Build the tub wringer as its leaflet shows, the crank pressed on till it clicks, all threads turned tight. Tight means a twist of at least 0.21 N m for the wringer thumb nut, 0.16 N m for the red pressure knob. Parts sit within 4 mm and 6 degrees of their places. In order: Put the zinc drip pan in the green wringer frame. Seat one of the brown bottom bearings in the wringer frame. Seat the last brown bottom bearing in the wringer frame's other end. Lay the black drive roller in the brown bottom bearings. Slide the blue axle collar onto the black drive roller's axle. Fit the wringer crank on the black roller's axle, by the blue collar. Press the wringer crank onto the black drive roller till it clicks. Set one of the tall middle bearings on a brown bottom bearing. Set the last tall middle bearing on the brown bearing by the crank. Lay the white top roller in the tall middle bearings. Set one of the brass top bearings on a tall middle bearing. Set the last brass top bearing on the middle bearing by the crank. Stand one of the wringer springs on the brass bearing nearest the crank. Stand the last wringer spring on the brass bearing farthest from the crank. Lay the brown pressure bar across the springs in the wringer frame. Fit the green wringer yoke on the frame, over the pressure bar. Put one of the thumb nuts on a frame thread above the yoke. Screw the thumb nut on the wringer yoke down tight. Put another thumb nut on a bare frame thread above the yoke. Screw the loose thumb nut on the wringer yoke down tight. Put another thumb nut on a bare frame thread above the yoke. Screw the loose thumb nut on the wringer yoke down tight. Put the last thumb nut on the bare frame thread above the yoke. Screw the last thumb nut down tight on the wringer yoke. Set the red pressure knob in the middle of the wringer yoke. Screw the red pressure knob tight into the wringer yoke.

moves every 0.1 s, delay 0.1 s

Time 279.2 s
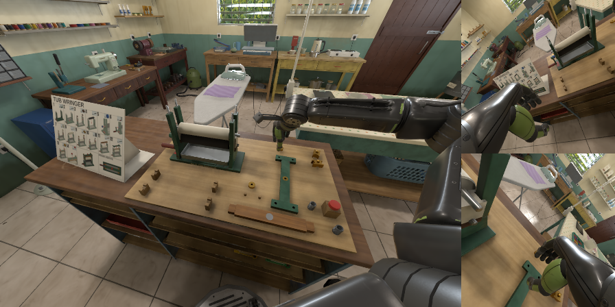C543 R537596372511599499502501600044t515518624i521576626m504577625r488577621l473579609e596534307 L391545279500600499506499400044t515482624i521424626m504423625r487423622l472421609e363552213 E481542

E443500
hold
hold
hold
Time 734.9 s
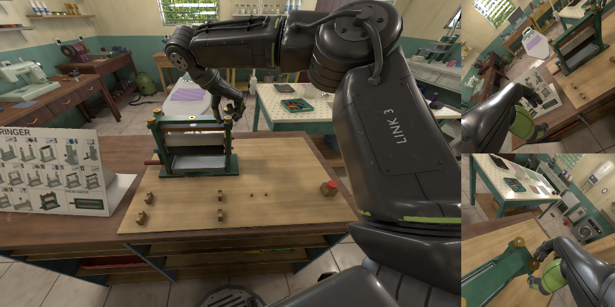C543 R495562360501600499590499543039t515520624i524574625m506573625r490540565l479539559e539508313 L391546279501600499506499400040t514480624i524426626m507425625r490460566l478460559e365542200 E482542

Rt500501500
hold
hold
R501489500500498500500t500503500m500498499e498495496
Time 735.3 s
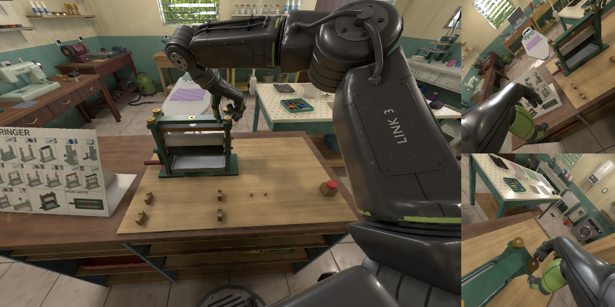C543 R495562360501600499590499543037t515520624i524573625m506573625r490540566l479539559e539508313 L391546279501600499506499400040t514480624i524426626m507425625r490460566l478460559e365542200 E482542

R501480502500495500500t500507499i500497500m500496499r500500498l500500498e499491493
R501483506500486500500t500502500i500499500m500499500r501500500l501500500
R501493510500477500500t500498500r500500501
R501498512500473501500m500502501r500500501l500500501
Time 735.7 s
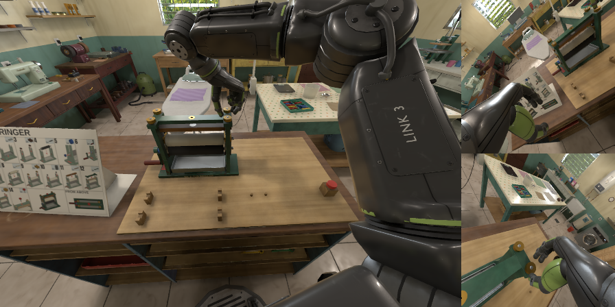C543 R494556362501600499583500556031t515525624i524571625m506571625r490540565l479539559e540506312 L391546279501600499506499400040t514480624i524426626m507425625r490460566l478460559e365542201 E482542

R501499512500472501500
R501499512501472500500m500501500e521501500
R501499512501472500500e521502500
R500498511500472501500e522505502
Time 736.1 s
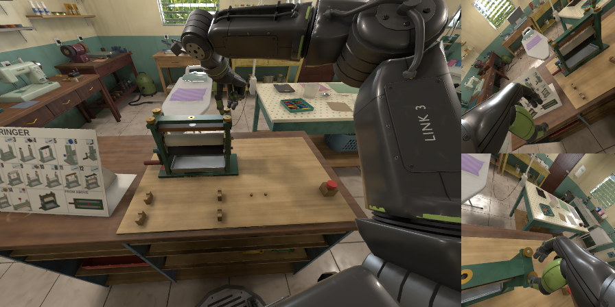C543 R494556368501600499552500585035t515521624i524572625m506572625r490540566l478539560e548506312 L391546279501600499506499400040t514480624i524426626m507425625r490460566l478460559e365542200 E482542

R500498511500473501500e522508504
R501499512501473501500e521509504
R501500512501473500500e520510504
R501501511500474500500e517512504
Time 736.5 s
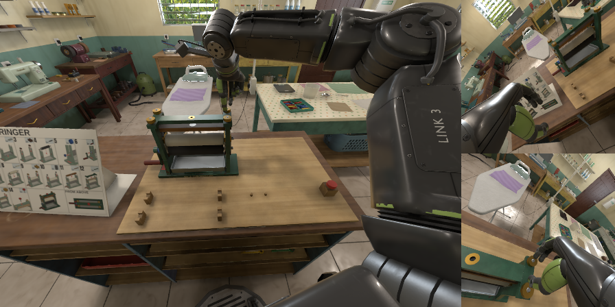C543 R493556373501600500514500599036t515521624i524572625m506572625r490540566l478539560e558509313 L391546279501600499506499400040t514480624i524426626m507425625r490460566l478460559e365542200 E482542

R501504509500478501500e514512504
R501510505500487501500
R501514501500495501500
R501511499
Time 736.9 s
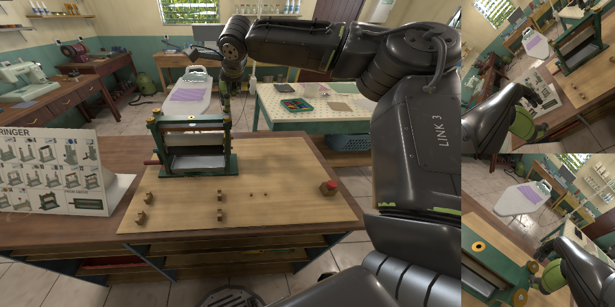C543 R493559377501600499487501599036t515521624i524572625m506573625r490540566l478539560e564513315 L391546279501600499506499400040t514480624i524426626m507425625r490460566l478460559e365542200 E482542

R502504499
hold
hold
Rt500505500i500495500m500494500
Rt500511500i500489500m500488500
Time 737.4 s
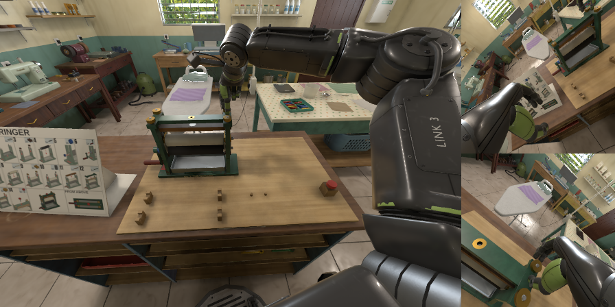C543 R493562377500600499487501599036t515521624i524572625m506573625r490540566l478539560e565515315 L391546279501600499506499400040t514480624i524426626m507425625r490460566l478460559e365542200 E482542

Rt500508500i500492500m500492500
Rt500507498i499498499m500497498r500500499l501500499
R501499498t502517494i498494497m499493495r500500497l501501498
Rt503529488i498487495m499486493l501500497
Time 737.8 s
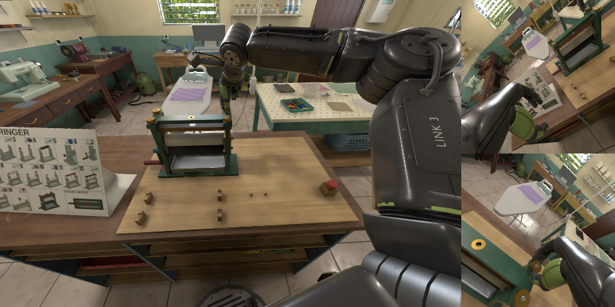C543 R493562377500600499487501599022t515529624i524565625m507566626r490540566l479539559e565515315 L391546279501600499506499400040t514480624i524426626m507425625r490460566l478460559e365542200 E482542

Rt503529487i498485495m499485493r500500497l501500497
Rt502523491i499486496m500485495r500500497l501500498
Rt501519493i499488496m500487495r500500497l500500498
Rr500500497l500500498
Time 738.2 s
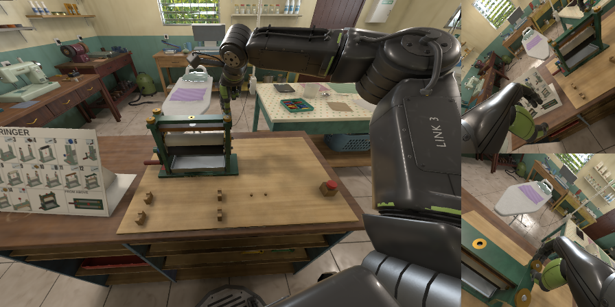C543 R493562377500600499487501599018t516533623i523565625m506566625r490540562l479539556e565515315 L391546279501600499506499400040t514480624i524426626m507425625r490460566l478460559e365542200 E482542

Rt501520493i498489497l500500498
Rt501524490i498487496m499485494r500501497l500501498
R502499497500501500500t502527488i498485495m499484493l500501498
R503499495500504500500t501520492i498489496m500487495r500501498l500501498
